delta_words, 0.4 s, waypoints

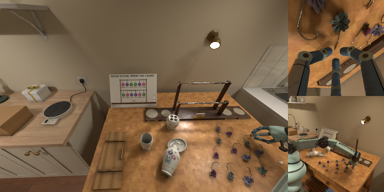R 729 631 392, -34 84 42, -50 -54 68, 20, tips 0 -18 147, 16 9 146, -16 9 147. Base. Camera 684, 0 61 79, 100 0 0

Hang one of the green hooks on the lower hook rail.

R left 6 down 28 away 19 tipaway 0 close 11t500505500i496498500m505498500 B500500500
